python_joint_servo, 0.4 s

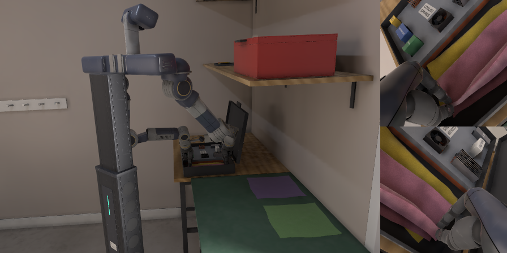R joints 15 45 -58 38 57 -47 -38, 586 -102 53, -11 -11 -99, 66 73 -16, 0, tips 12 40 125, 17 53 126, 6 44 64, -10 43 57, -22 41 52. L joints -32 10 -2 76 -26 -74 73, 436 54 54, -12 -10 -99, -82 -54 16, 0, tips 15 -35 125, 18 -49 125, 6 -45 64, -10 -43 57, -21 -41 52. Torso joints 760. Base. Camera -807 -1072 721, 72 65 -25, 66 -75 -4
right.servo_j([0.254, 0.779, -1.006, 0.667, 0.993, -0.825, -0.670])
right.gripper.move(0.000)
right.move_thumb(0.012, 0.040, 0.125)
right.move_index(0.017, 0.053, 0.126)
right.move_middle(0.006, 0.044, 0.064)
right.move_ring(-0.010, 0.043, 0.057)
right.move_little(-0.022, 0.041, 0.052)
left.servo_j([-0.556, 0.170, -0.036, 1.319, -0.454, -1.298, 1.266])
left.gripper.move(0.000)
left.move_thumb(0.015, -0.035, 0.125)
left.move_index(0.018, -0.049, 0.125)
left.move_middle(0.006, -0.045, 0.064)
left.move_ring(-0.010, -0.043, 0.057)
left.move_little(-0.021, -0.041, 0.052)
torso.move(0.760)
base.move(0.000, 0.000, 0.000)

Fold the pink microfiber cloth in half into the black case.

right.servo_j([0.281, 0.769, -1.007, 0.721, 0.979, -0.833, -0.658])
right.move_thumb(0.015, 0.050, 0.122)
right.move_index(0.018, 0.041, 0.122)
right.move_middle(0.006, 0.044, 0.065)
right.move_ring(-0.010, 0.043, 0.058)
left.servo_j([-0.560, 0.166, -0.043, 1.344, -0.477, -1.317, 1.270])
left.move_thumb(0.016, -0.047, 0.121)
left.move_index(0.019, -0.039, 0.121)
